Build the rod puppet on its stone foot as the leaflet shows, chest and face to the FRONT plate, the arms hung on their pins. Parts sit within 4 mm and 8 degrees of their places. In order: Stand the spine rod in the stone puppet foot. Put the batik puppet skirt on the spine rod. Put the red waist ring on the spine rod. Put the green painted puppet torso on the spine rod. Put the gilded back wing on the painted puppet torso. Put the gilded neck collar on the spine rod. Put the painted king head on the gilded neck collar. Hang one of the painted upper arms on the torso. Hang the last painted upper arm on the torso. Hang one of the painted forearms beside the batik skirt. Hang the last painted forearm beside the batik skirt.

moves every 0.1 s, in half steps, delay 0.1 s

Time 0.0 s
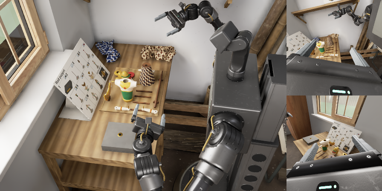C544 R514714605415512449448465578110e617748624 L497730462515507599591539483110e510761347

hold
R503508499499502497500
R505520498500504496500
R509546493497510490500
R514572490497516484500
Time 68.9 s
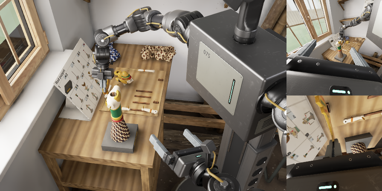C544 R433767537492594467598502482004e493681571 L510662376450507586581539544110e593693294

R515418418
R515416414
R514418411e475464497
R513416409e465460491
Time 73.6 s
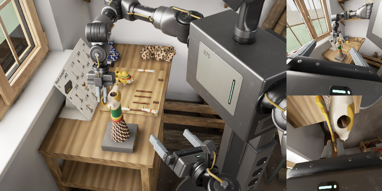C544 R446721469495594466599500484025e463652552 L510662376450507586581539544110e593693294

hold
R501494503
R502486505
R502472511
R503456516
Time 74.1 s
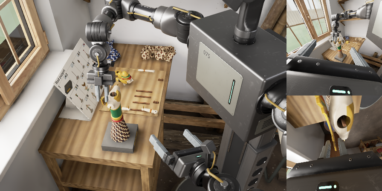C544 R446720470495594466599500484025e463652552 L510662376450507586581539544110e593693294

R502452518
R503460514
R504476508
hold
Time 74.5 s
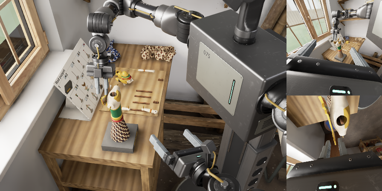C544 R446712473494594466599500484025e465648555 L510662376450507586581539544110e593693294

hold
hold
hold
R500492504500500500540
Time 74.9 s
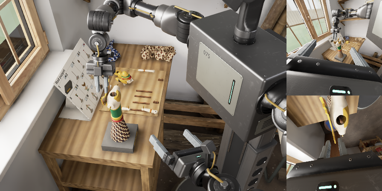C544 R446710473495594466599500484025e465648555 L510662376450507586581539544110e593693294

R501484509500500500540e507482509
R502474522500500500540e518476515
R506470541502500501527e529478532
R511472568
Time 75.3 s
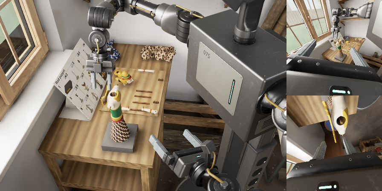C544 R447707476495594466599500484062e467645557 L510662375450507586581539544110e593693294

R513480590503498499500
R513494607
R513504614503498499500
R512512607
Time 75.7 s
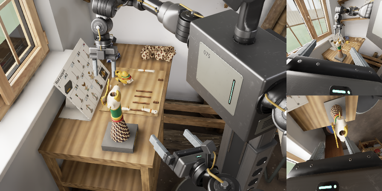C544 R449704494495594467599500484067e478645568 L510662376450507586581539544110e593693294

R510512593504498500500
R507516590504496500500
R506520598506496500500e565498533 Le500500500
R506526611506496500500e569488532
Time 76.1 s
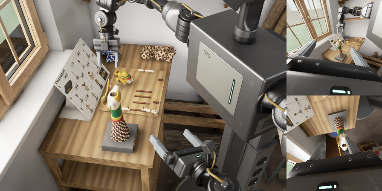C544 R450706513496595469599500487067e493648578 L510662375450507586581539544110e593693294

R506532617508494501500e564476524
R504536617510494502500e553470518
R502542616513492500500e539460510
R497546612515490501500e526456505
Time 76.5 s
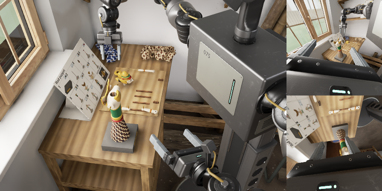C544 R451713536497596474600501490067e505644583 L511662376450507586581539544110e593693294

R496554609516488502500e511468500
R494560607518488503500
R496568603520488503500
R495574600520486503500
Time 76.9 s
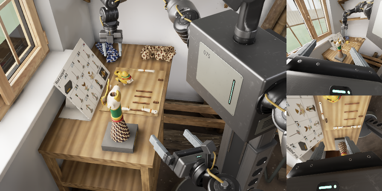C544 R450724558498599484600502499067e508638584 L510662375450507586581539544110e593693294

R495580594521486501500
R494584592521486501500
R495586588523486502500
R497588584523484502500
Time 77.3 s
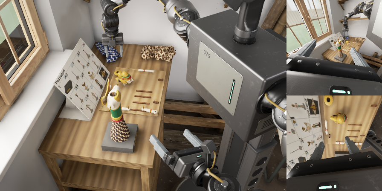C544 R449740577498600497600503509067e505639583 L510662376450507586581539544110e593693294

R498594580523484502500
R496596575520486503500
R495598571520486503500
R495598566520486503500
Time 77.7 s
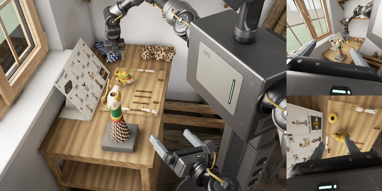C544 R448758593496599511598502519067e498646580 L510662376450507586581539544110e593693294

R493600559520488503500
R493596553516490502500
R494586540512492502500
R494570528507494503500
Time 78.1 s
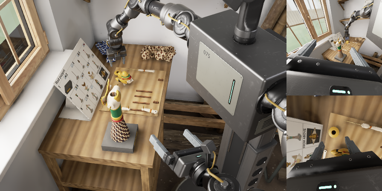C544 R447777606494597522596500528067e490659575 L510662376450507586581539544110e593693294

R495548513506496502500
R498528506
R498512499
hold
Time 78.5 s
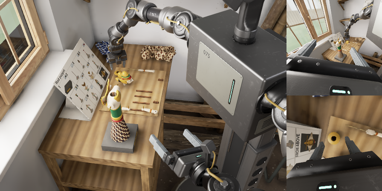C544 R446785609493597525595500530067e487669571 L510662376450507586581539544110e593693294

hold
R498508499
R497520503
R496536505
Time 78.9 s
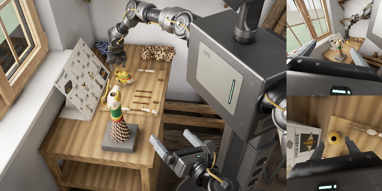C544 R446787609492596525595500530067e486671570 L510662376450507586581539544110e593693294

R494544504
R494540504
R496530505
R499514504499500502500
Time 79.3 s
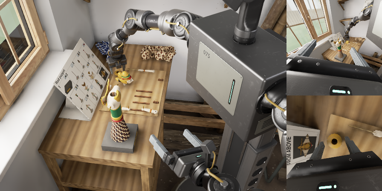C544 R445795610493597525595500530067e484681566 L510662376450507586581539544110e593693294

hold
hold
R501500498500500500460
R499500497500500500460
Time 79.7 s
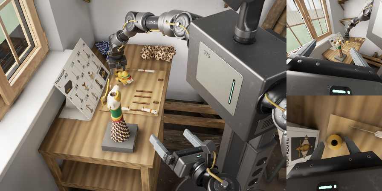C544 R445795610492597525595501530067e484681565 L510662376450507586581539544110e593693294

R498500499500500500460
R500500500
R502500501500500500460
R501500498500500500490
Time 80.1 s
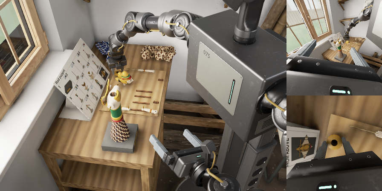C544 R445795610492597525595500530048e484682565 L510662376450507586581539544110e593693294

R500500500500500500490
R500500500500500500490
R500500500
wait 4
R500492500
R500480500
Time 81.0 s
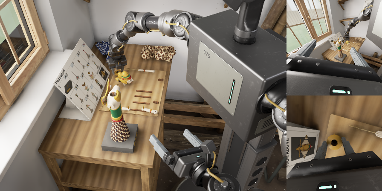C544 R445795610492597525595500530048e484682565 L510662376450507586581539544110e593693294

R500456500500494500500
R500434500500486500500
R498412493498468499500
R497400484498450499500
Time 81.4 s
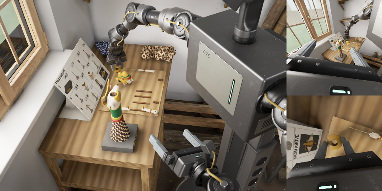C544 R445786610490596524593500536048e486673570 L510662376450507586581539544110e593693294

R498394465498432499500
R501398447500420500500
R501402428500416500500e564408534
R501404417498414499500
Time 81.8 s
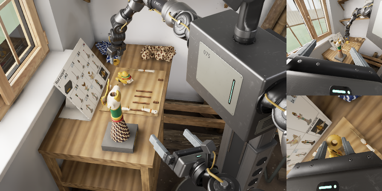C544 R445766602480596518567500575048e495652579 L510662376450507586581539544110e593693294

R503410412498414499500
R504408410498412499500
R503410407498414499500
R504410408498414499500
